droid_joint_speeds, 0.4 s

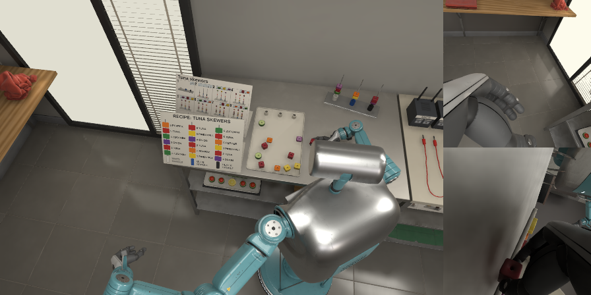R joints 8 27 15 83 94 -93 -160, 435 -295 18, 73 51 -46, -58 82 0, 12, tips 15 26 124, 15 63 126, 6 44 67. L joints 110 115 -68 70 102 -96 36, 218 684 340, 37 -64 -67, -52 -74 42, 36, tips 15 -21 125, 21 -72 126, 4 -72 125. Torso joints 353. Base. Camera -176 470 1433, 49 -19 -85, -45 -89 -6

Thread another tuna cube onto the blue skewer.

[-0.01, 0.02, 0.02, 0.09, 0.02, -0.01, 0.09, 1.00, 0.000, 0.000, 0.000, 0.000, 0.000, 0.000, 0.000, 0.000, -0.006, 0.00, 0.00, 0.00, 0.00, 0.00, 0.00, 0.00, 0.63, 0.000, 0.000, 0.000, 0.000, 0.000, 0.000, 0.000, 0.000, 0.000, 0.000, 0.000, 0.000, 0.000]
